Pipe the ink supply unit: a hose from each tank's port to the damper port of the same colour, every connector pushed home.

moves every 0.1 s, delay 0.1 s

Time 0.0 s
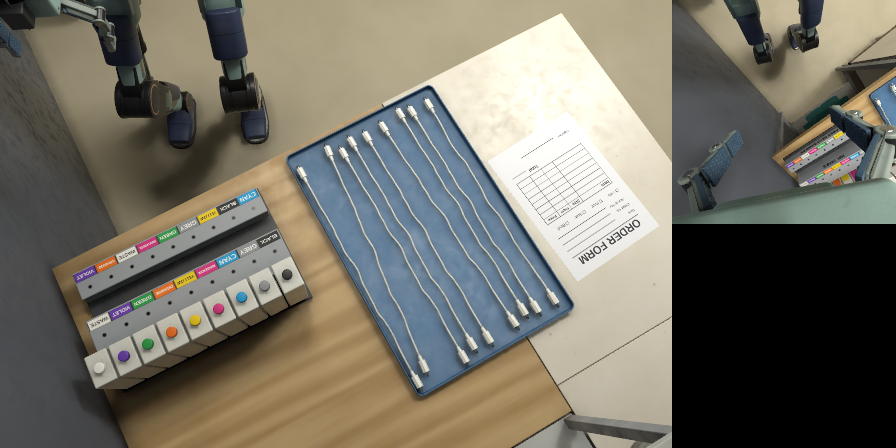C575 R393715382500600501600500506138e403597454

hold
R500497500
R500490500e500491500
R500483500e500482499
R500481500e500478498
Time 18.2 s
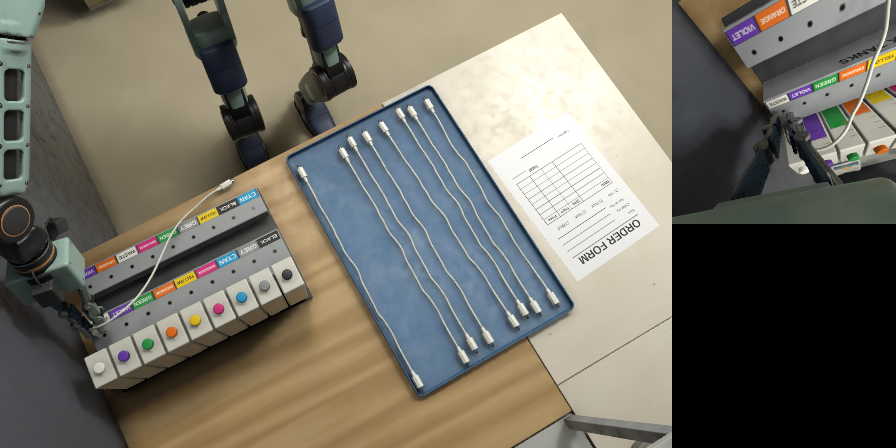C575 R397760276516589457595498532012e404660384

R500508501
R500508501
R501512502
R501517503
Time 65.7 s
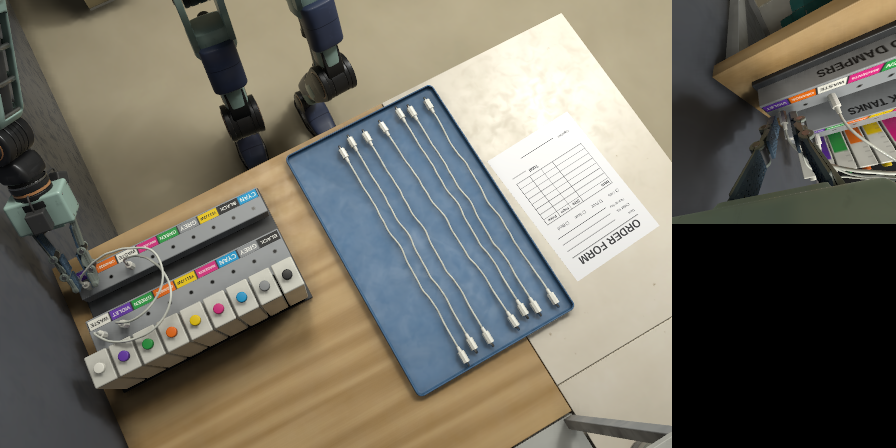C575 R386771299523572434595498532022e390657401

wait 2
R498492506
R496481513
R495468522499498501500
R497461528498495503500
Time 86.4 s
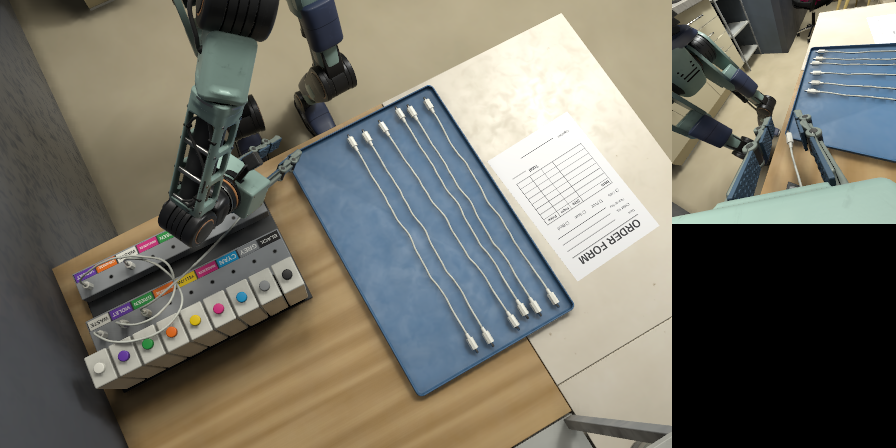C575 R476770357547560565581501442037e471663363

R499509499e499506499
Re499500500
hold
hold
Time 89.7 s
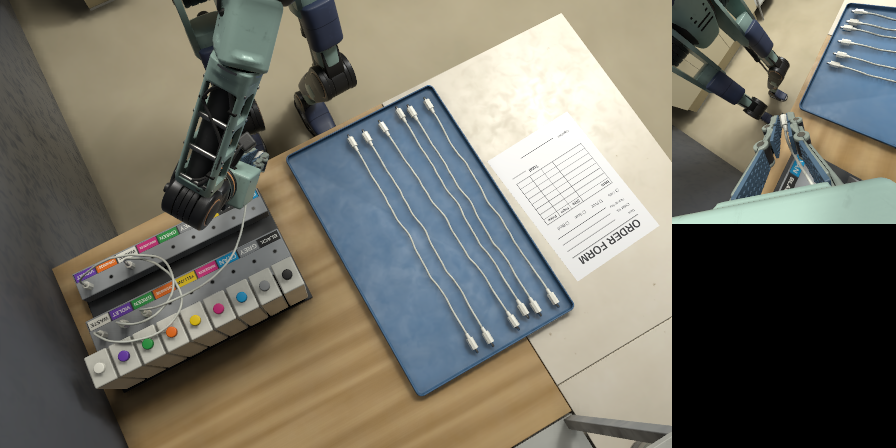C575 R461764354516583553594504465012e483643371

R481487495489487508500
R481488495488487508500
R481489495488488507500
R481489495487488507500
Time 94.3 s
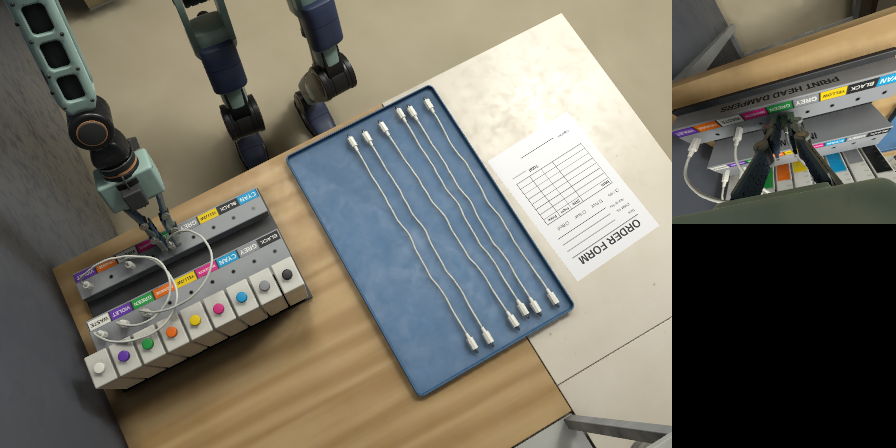C575 R423773317522587457589499545013e404638395

R500505502504500501500
R500499501
R500495500
R500494500
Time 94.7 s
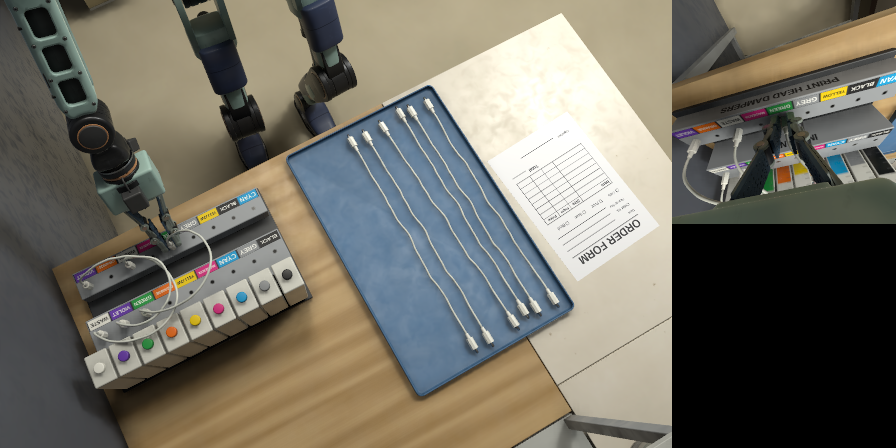C575 R423773317521589460589499545012e408636393

hold
hold
R500494500499500500510
R500494500499500500509
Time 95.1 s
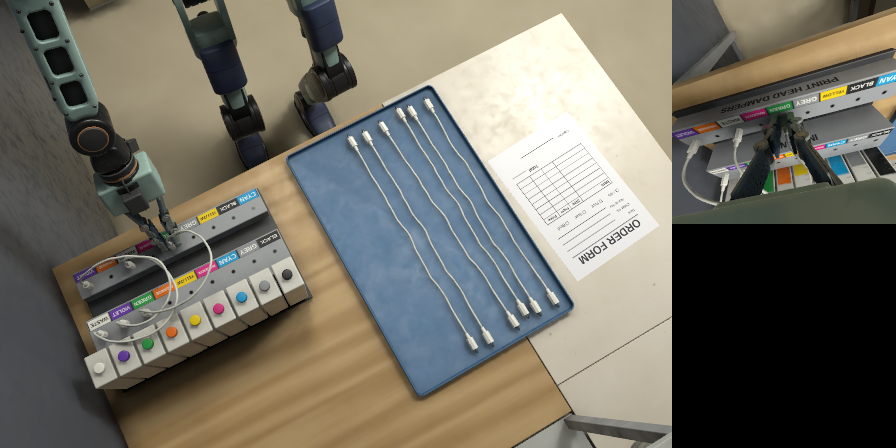C575 R423773317521589460589498545012e408636392

hold
hold
hold
hold
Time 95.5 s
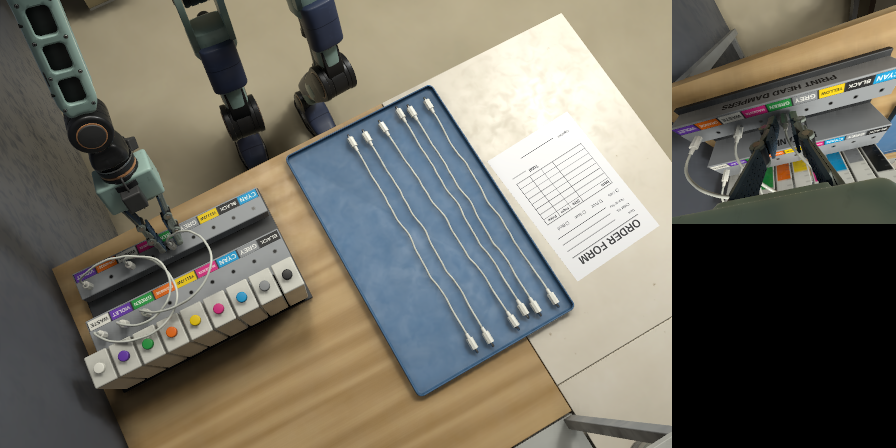C575 R423771317521589460589499545021e408635393

R498491504
R496479508
R495465515499497500500e506471520
R496458522498494500500
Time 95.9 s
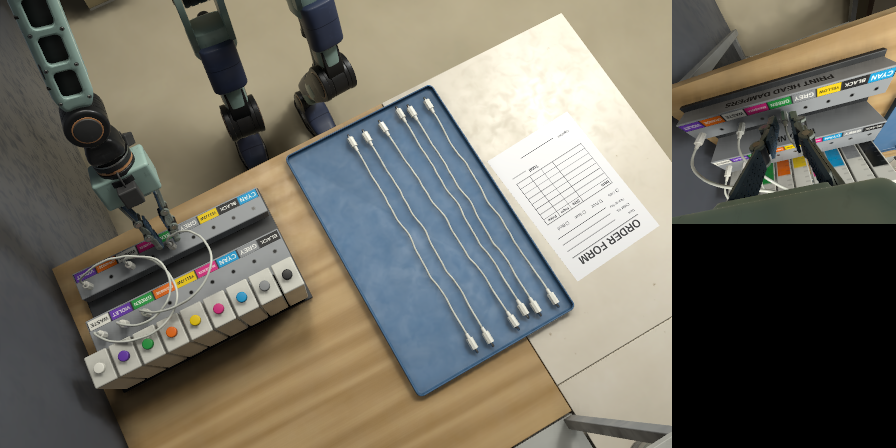C575 R422765320521589460589499545022e409627398

R499460528495490500500
R505467532492485500500
R511474530493482501500
R517478527495481502500
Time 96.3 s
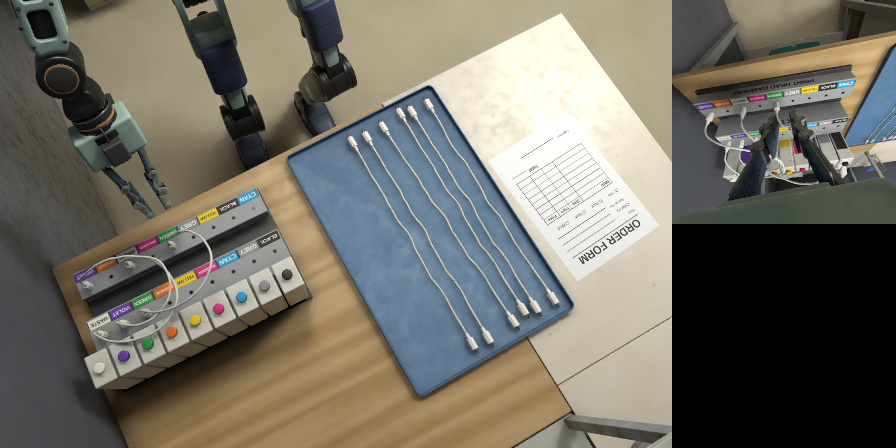C575 R423748332528585456580505560021e405617417

R524483522498481502500
R529486520501481503500
R532488517503482503500
R534490515503482504500
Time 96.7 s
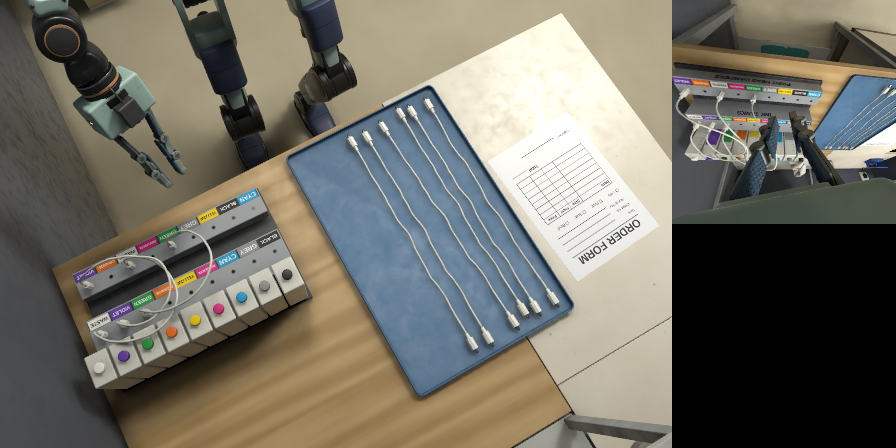C575 R432741341535586462562509578021e408612421

R535491514504482504500
R536492512505482504500
R538493511505482505500
R538493510504482505500
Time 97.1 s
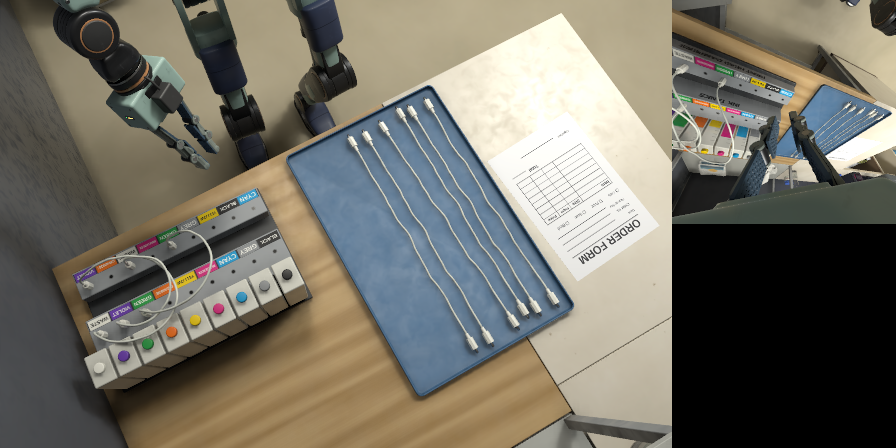C575 R449737347538590479535507593022e423604416

R540493508502481504500
R541494506501481504500
R541496503499482504500
R542496500497482503500
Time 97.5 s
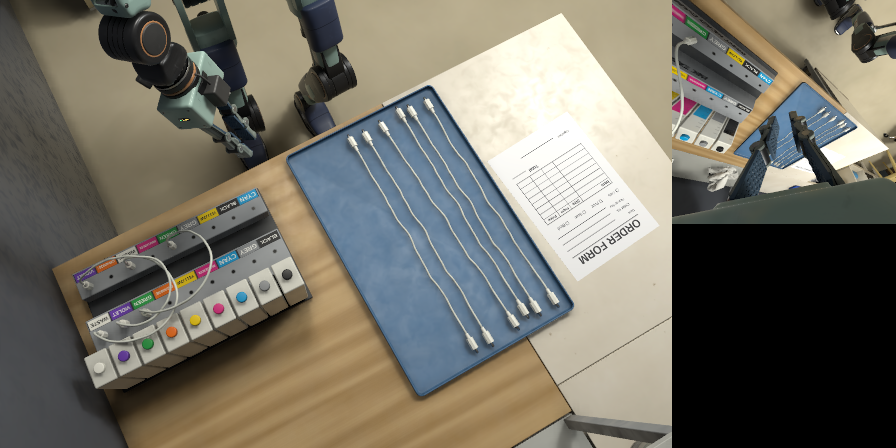C575 R464734350536593491511506599022e431602413

R541497498495483501500
R541498495493483501500
R540499493491483500500
R539499491490484499500
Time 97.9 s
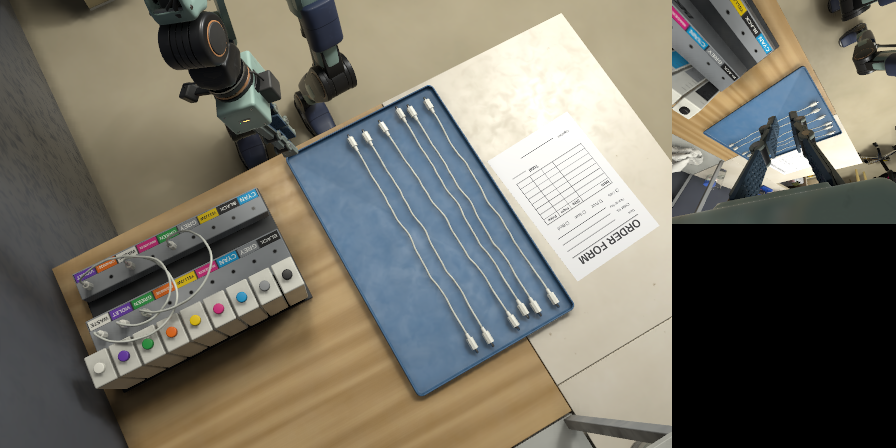C575 R483733350534594493483513598021e438602409

R538500489488485498500
R537501487487486497500
R535502486487486497500
R533502484487486498500
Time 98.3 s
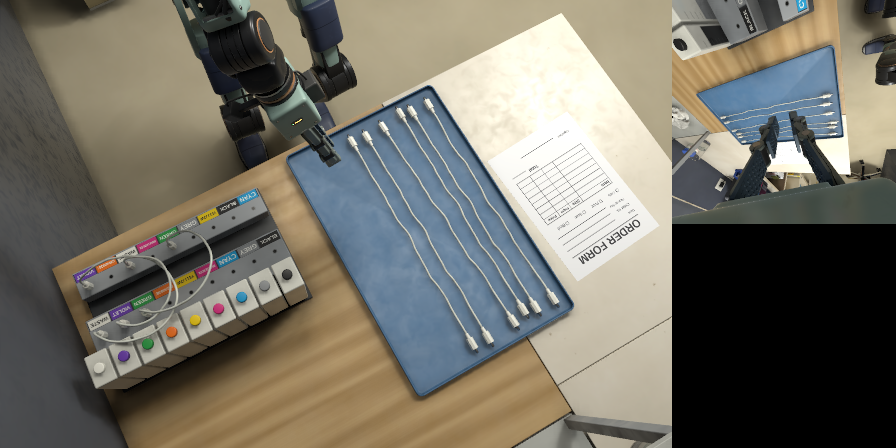C575 R499733345538591486462529588021e440604404

R532503483487487499500
R531504482487487500500
R530506481486487502500
R528507479485488503515
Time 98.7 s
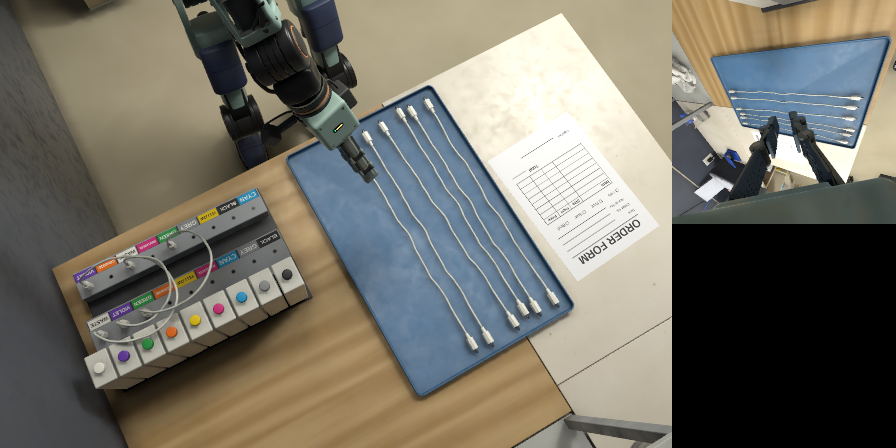C575 R513735337543587477445545571022e443608397

R526507479486489503500
R525508478486489504500
R524509476485489505500
R523510475485489506500
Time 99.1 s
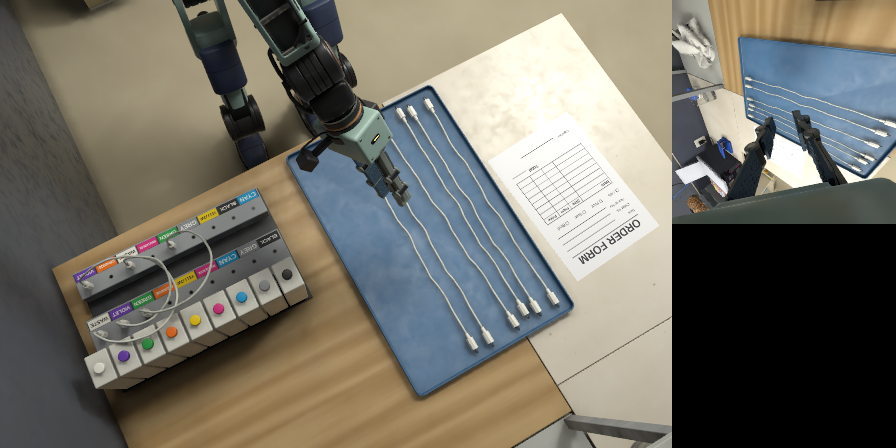C575 R525738328544584467432555548037e455612390

R520510475485490506500
R519510475485491507500
R518511474485491508500e542512496
R517512473485492508500e541515496
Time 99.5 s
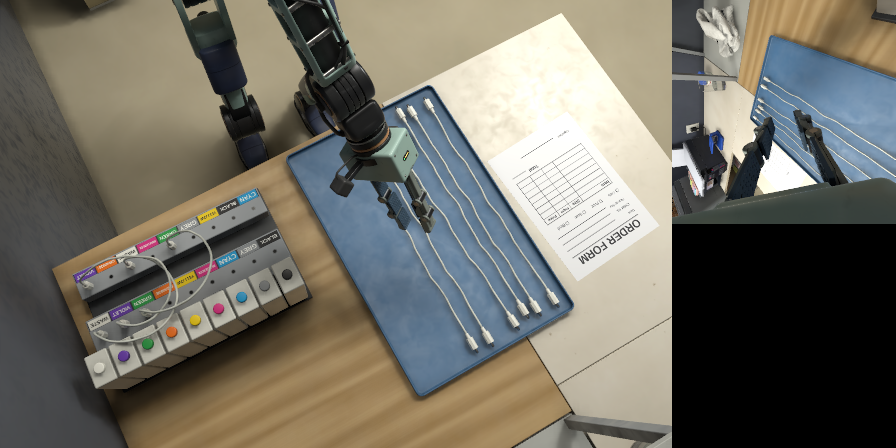C575 R535743316542579456420556524036e471616386

R515513473485492508500
R516512473485492509500
R516512473485493509500
R516513473485492509500
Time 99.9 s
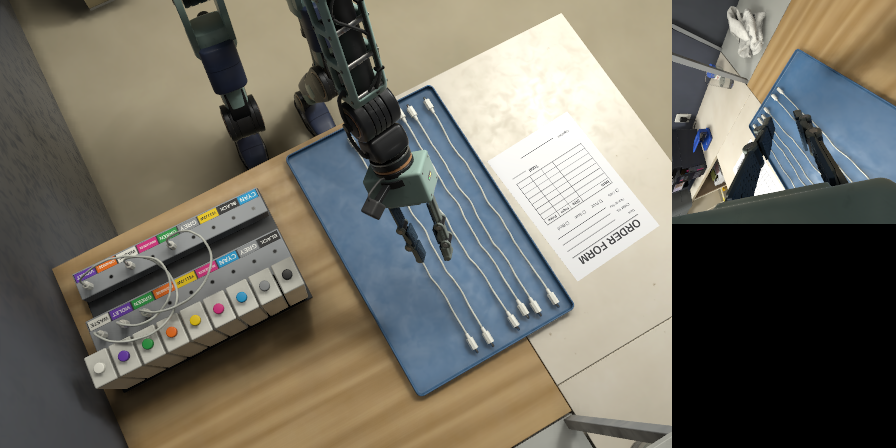C575 R542749304539573445412548500036e488624385

R516513472484492509500
R515513472484493508500
R515512473485493508500e529532499
R514513472485492508500
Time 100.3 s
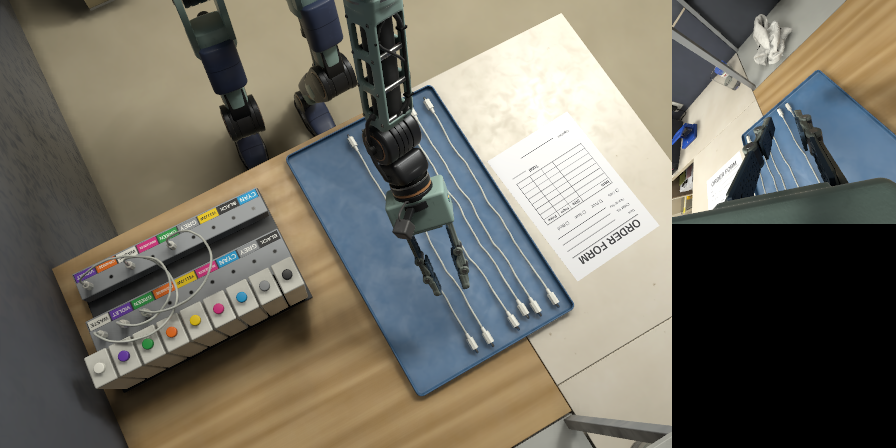C575 R549754292538564434408533480036e505636385

R514513472485492509500
R515514473485493509500e529542504
R516516473485493508500e529549506
R514521475486493507500e526555507
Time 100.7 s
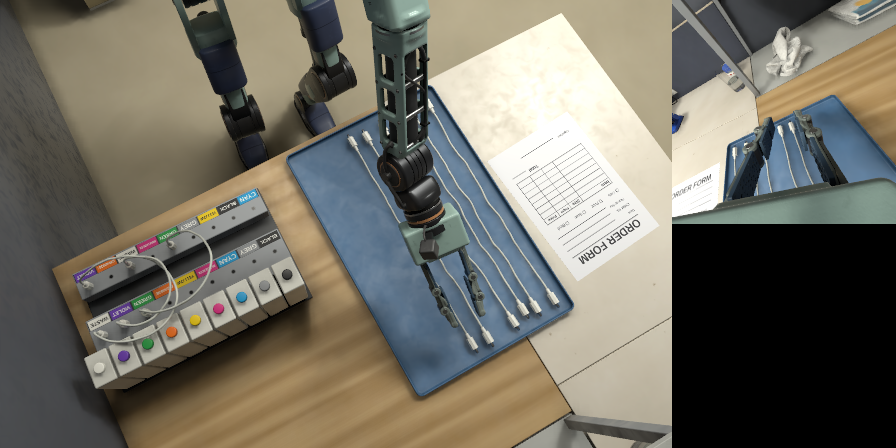C575 R556760280539554426409514462036e516652384

R510528483490495505500e518553505
R505532491494498503500e509545503
R500527496497500501500e503532501
R498520498
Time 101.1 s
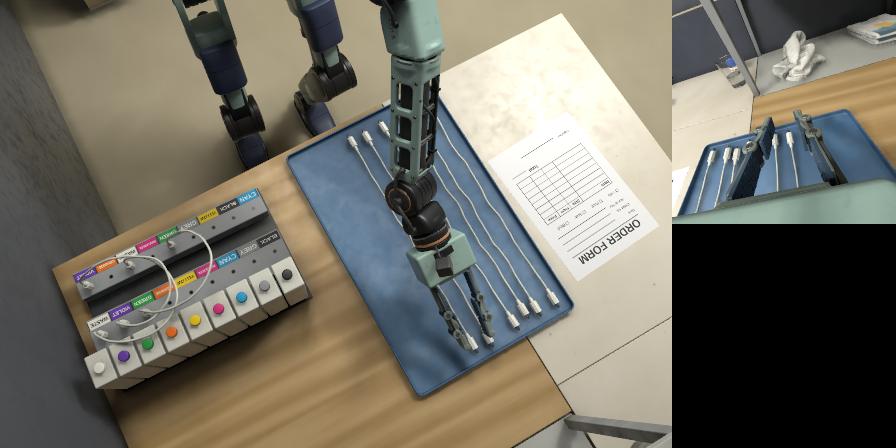C575 R561773272542546421412500453036e523677386

R498509499
R498503500
hold
hold
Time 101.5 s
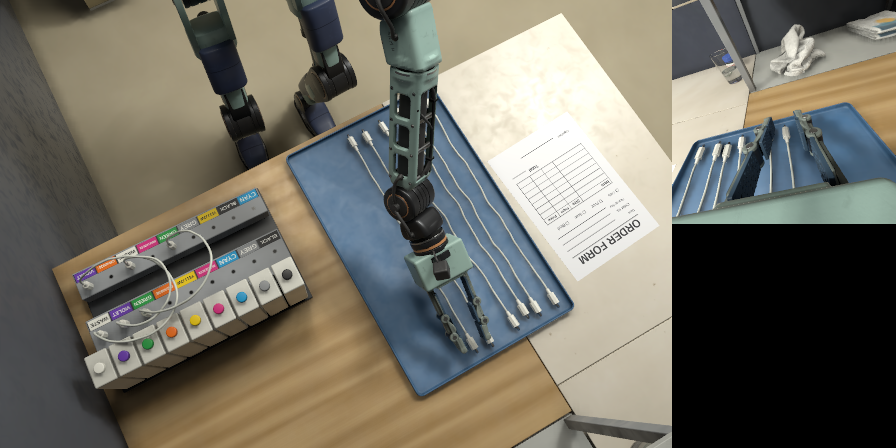C575 R561776272541545421411500454036e523679386

hold
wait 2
R502506500500499500485
R503513501501499500500
R502515501
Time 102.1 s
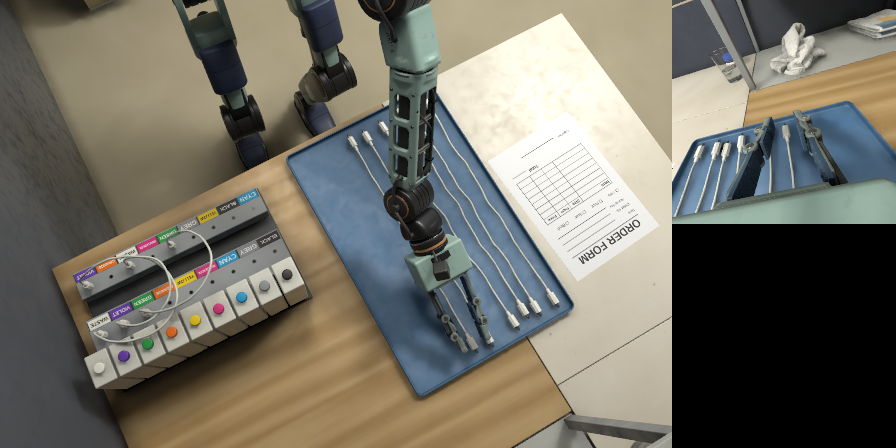C575 R562779272542546422412500453026e523682385

R501512501
R500510500
R500509500
R500505500
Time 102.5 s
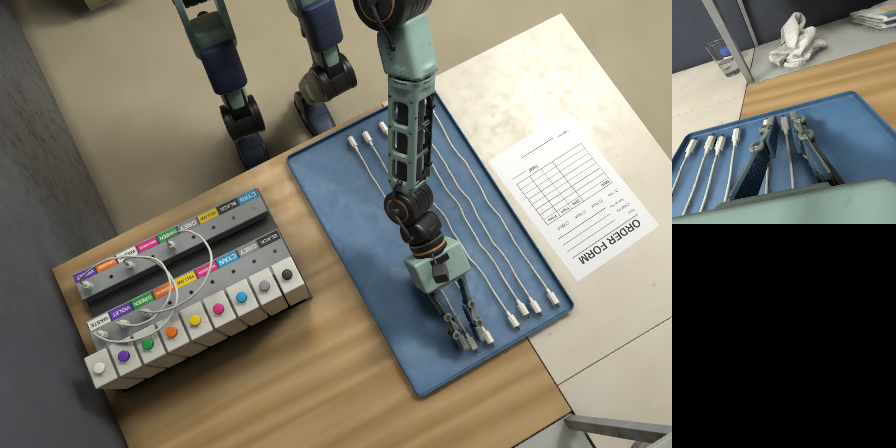C575 R562784272542546422412500453021e522686385

hold
hold
R500500500500500500479
hold
hold
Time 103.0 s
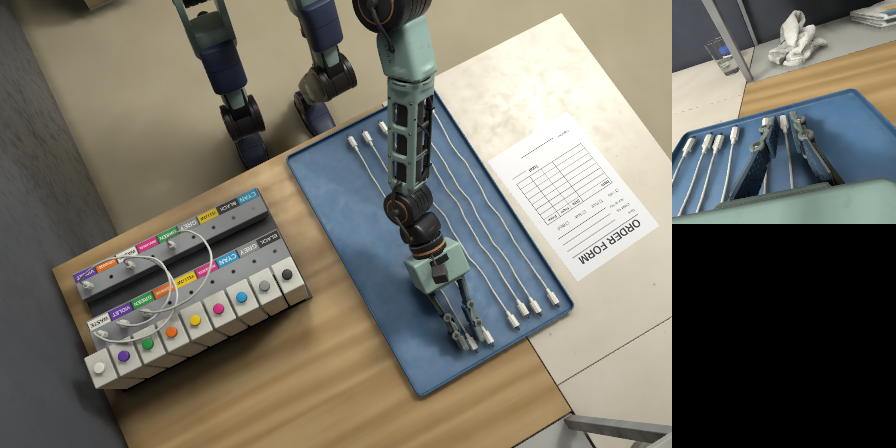C575 R562784272542546422412500453014e522687385

hold
hold
hold
hold
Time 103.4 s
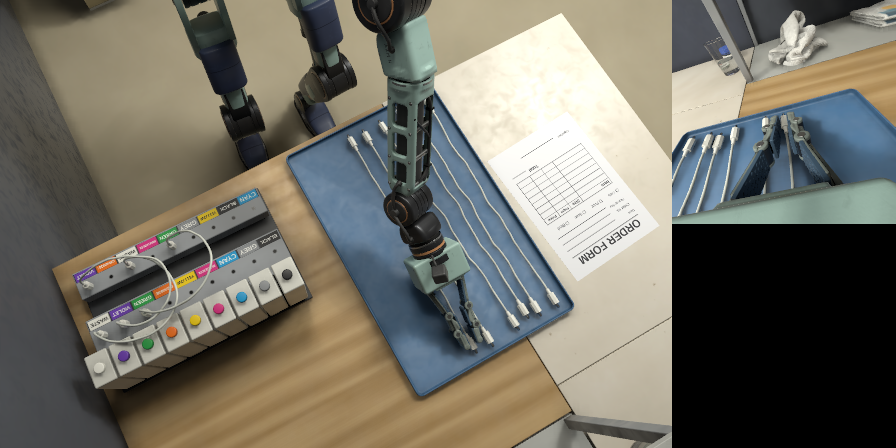C575 R562784272542546422412500453013e522687385

hold
R500490500
R499480501501501500500
R494473506504504497500
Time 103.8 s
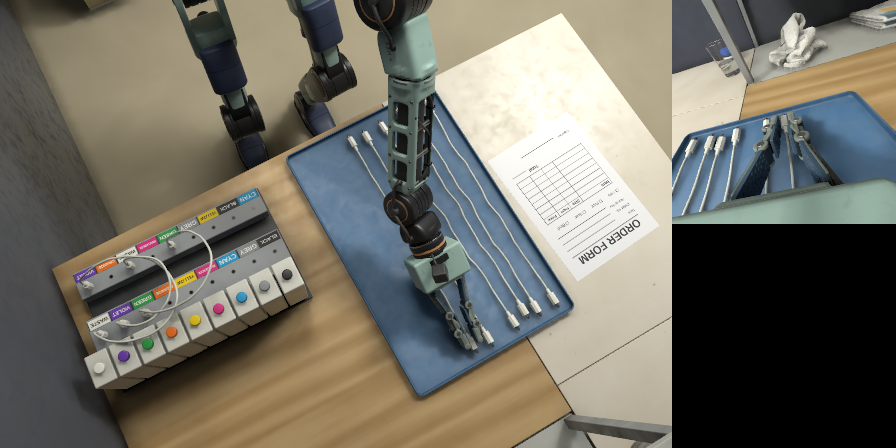C575 R562780272542546422412501453012e523682386

R488472513507508493500
R486475517509510491500
R485480519510512490500
R483483519511512490500e492459502
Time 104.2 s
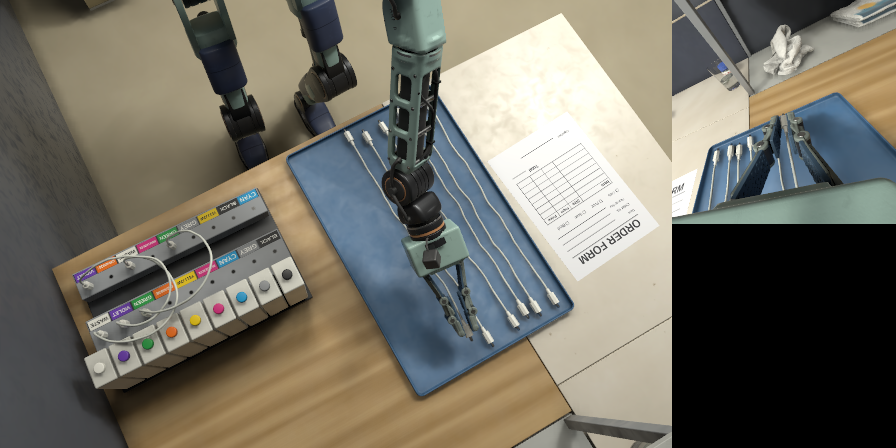C575 R557770278537550422407514465012e524668387

R483483519511512490500e488459501
R483482519511512490500
R483482519511512490500
R483483519511512489500
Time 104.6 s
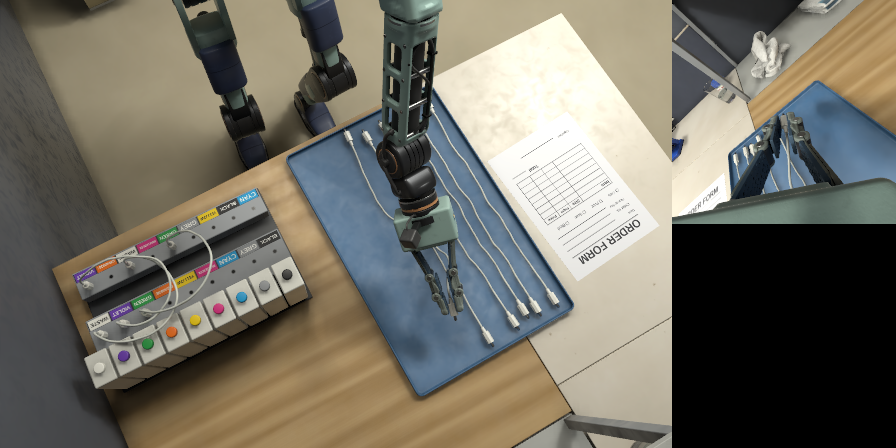C575 R549761288531557424407535489012e519647389

R483482519511512489500
R483482519511512490500
R483482519511512490500
R483482519511512490500
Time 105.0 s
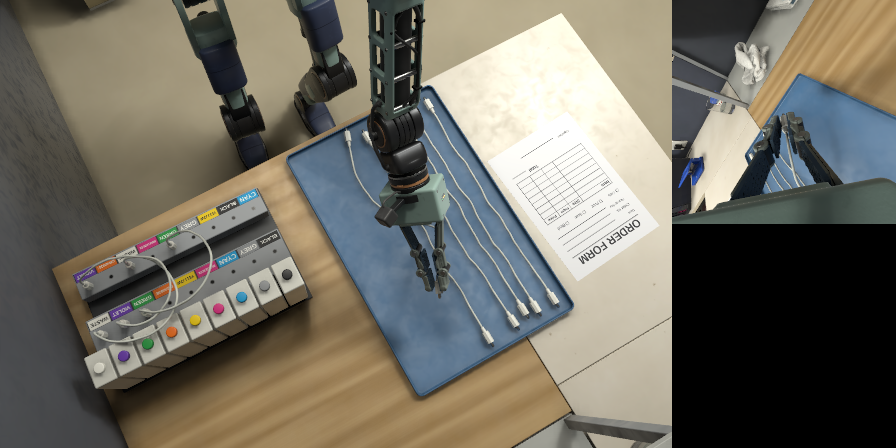C575 R542754295527563428413548509012e513636390

R483483519511512490500
R483483519511512490500
R483483518510512490500
R483484517510512489500
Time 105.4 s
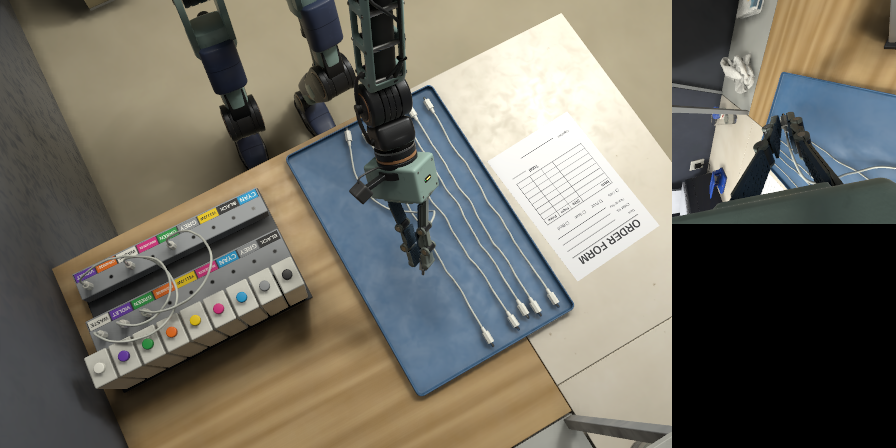C575 R535746304525570433425558532012e504623393

R483486516510512489500
R483487515510512490500
R482488515510513490500
R482490513509513490500
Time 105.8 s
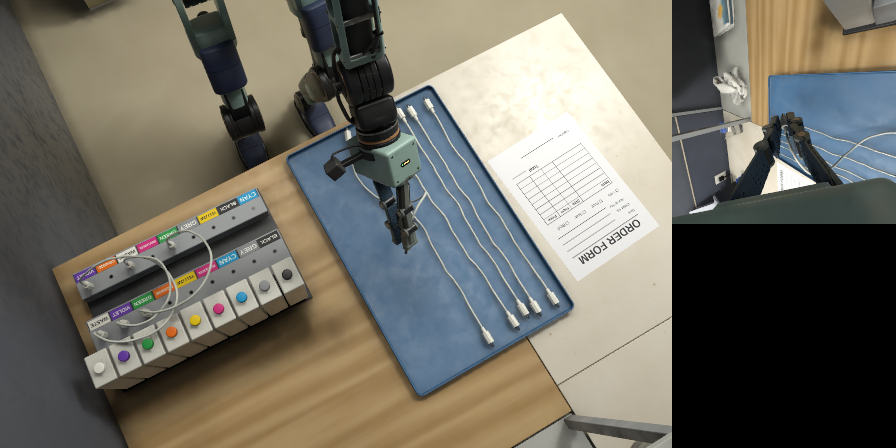C575 R526739312525576440446562556012e490612397

R482492512509513490500
R482493511509514490500
R482494510508514490500
R482496509508514491500
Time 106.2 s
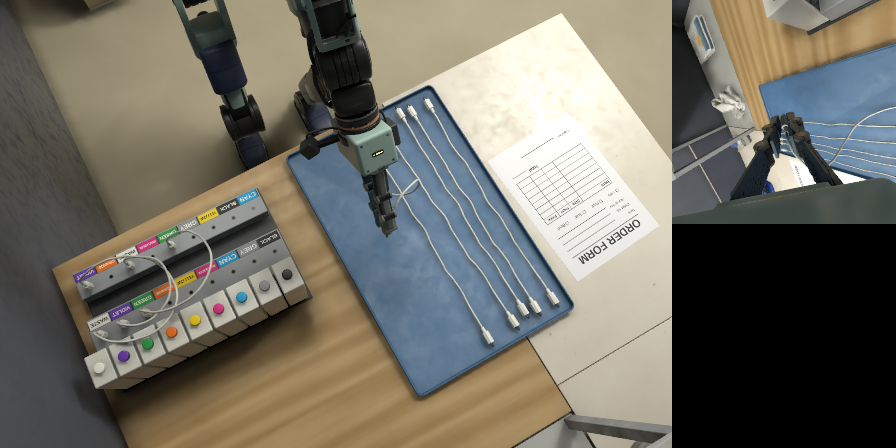C575 R519736317525579444469561573012e480607399

R482498508508514491500
R482499506507514490500
R482501506507514490500
R482502504507515491500
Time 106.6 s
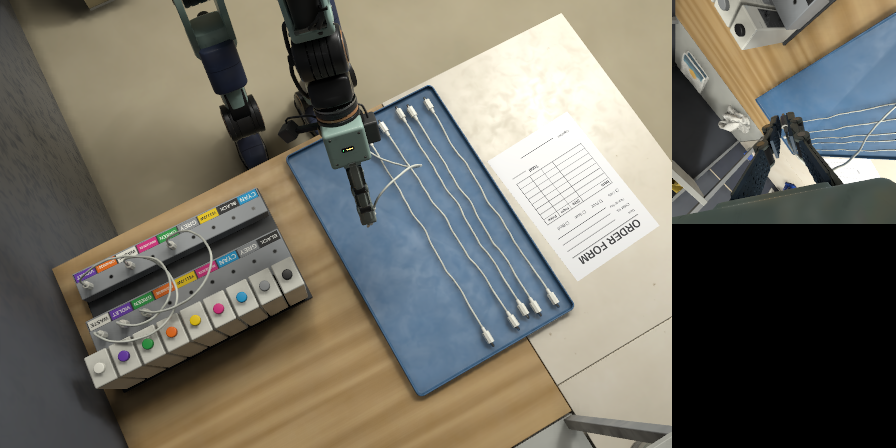C575 R511736321525582448495555584012e470605399

R482503503507515491500
R481505503507515491500
R481506502506514491500
R482507501506515492500
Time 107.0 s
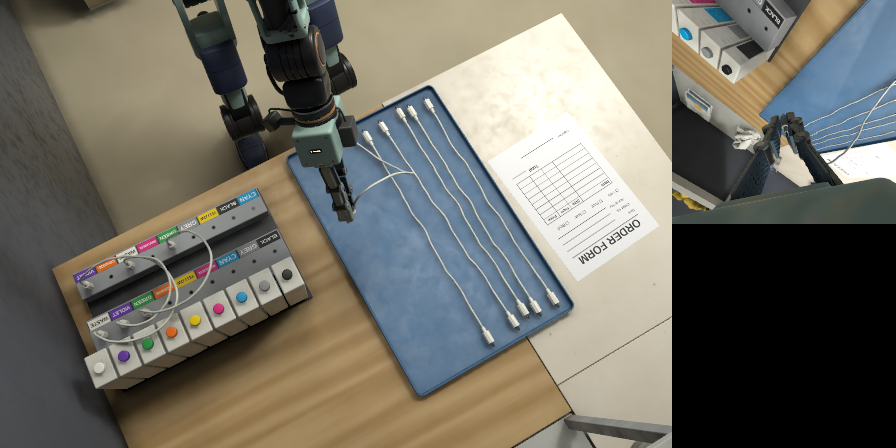C575 R504737322524583450518546587012e465605399

R481508500506516492500
R481508500506516492500
R481508499506515492500
R480509499506515492500
